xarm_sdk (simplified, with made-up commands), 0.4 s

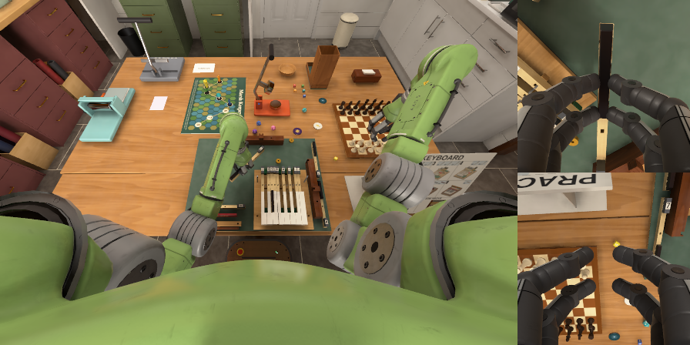R 504 -441 1063, 0 0 -100, 1 100 0, 17, tips 18 -17 146, 18 17 147, -18 16 147, -18 -16 147. L 444 72 924, 3 0 -100, 65 76 2, 4, tips 19 10 146, 18 -10 146, -18 -10 146, -18 10 146. Base. Head 0 63. Camera 96 -2 1564, 45 0 -89, 0 -100 0
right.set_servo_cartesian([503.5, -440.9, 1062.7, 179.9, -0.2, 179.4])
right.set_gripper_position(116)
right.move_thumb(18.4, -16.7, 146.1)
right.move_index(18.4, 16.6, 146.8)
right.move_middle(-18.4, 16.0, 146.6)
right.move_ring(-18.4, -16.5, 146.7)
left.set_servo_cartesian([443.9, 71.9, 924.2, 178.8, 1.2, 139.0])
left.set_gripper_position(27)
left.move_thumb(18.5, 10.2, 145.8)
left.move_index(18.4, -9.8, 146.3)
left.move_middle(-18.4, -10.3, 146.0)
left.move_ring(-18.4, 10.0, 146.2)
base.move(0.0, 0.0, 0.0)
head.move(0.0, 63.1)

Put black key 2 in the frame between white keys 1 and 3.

right.set_servo_cartesian([503.8, -441.0, 1062.6, 179.9, -0.1, 179.4])
right.set_gripper_position(117)
right.move_thumb(18.4, -16.8, 146.1)
right.move_index(18.4, 16.1, 146.7)
right.move_middle(-18.4, 16.3, 146.7)
right.move_ring(-18.4, -16.3, 146.8)
left.set_servo_cartesian([377.3, 4.2, 949.8, 179.4, 1.9, 165.5])
left.set_gripper_position(2)
left.move_thumb(18.5, -5.6, 137.9)
left.move_index(18.4, 13.8, 133.5)
left.move_middle(-18.4, 12.5, 134.0)
left.move_ring(-18.4, -13.6, 133.4)
base.move(-0.1, 0.2, 0.0)
head.move(0.0, 62.9)
